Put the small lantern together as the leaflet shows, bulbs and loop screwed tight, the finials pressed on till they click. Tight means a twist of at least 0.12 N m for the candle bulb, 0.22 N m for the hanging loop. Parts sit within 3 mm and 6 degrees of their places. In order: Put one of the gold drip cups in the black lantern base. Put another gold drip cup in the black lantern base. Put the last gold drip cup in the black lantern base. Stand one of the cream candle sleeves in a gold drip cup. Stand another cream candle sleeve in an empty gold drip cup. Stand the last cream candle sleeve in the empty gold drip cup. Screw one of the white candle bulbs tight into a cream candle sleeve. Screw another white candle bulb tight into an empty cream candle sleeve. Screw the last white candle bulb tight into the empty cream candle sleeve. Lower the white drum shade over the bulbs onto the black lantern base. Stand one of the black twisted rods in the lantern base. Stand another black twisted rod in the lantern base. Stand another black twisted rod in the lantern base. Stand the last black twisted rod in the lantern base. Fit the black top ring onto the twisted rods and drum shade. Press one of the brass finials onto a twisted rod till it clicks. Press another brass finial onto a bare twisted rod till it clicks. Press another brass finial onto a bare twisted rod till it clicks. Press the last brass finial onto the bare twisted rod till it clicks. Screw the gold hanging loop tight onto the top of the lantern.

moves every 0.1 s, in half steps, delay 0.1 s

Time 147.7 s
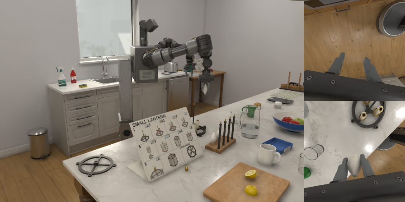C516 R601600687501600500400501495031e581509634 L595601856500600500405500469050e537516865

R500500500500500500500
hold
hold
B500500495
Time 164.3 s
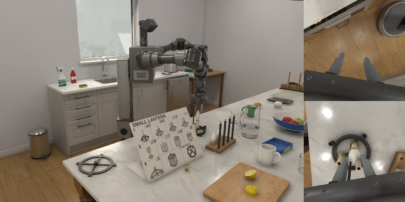C516 R583633656500600499595500468034e561530611 L623601821500600500400500494050e568516844

R500500500500384500500
R500500500500384500500
R500498500500382500500
R500498500500384500500
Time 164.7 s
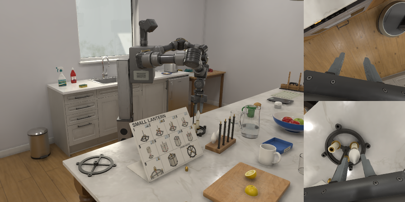C516 R583633656500600499589500546034e561529611 L623601821500600500400500494050e568516844

R500498500502390500483
R500500500500428500500
R500500500500478500500
R498500500500538500500
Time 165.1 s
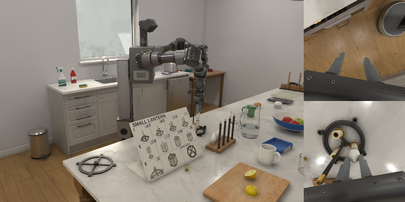C516 R583633656501600500547500588022e561527612 L623601821500600500400500494050e568516844

R498500498500586500500
R498500498500612500500
R498500498500618502494
R498500500500616500500e500510498
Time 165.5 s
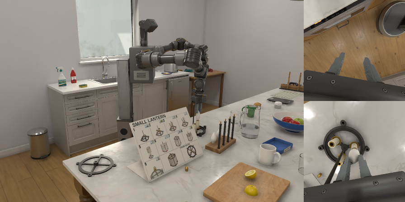C516 R583633656501600499587500549021e561529611 L623601821500600500400500494050e568516844

R498500500500616500500
R500500500500618500500
R500500500500618500500
R500500500500616500500
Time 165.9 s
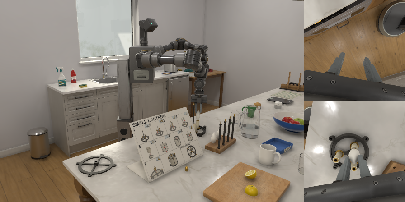C516 R583633656500600500596500472021e560532610 L623601821500600500400500494050e568516844

R500500500500616500500
R500500500500618500500e497510496 Le500502500
R500500500500618500500
R500500500500616500500
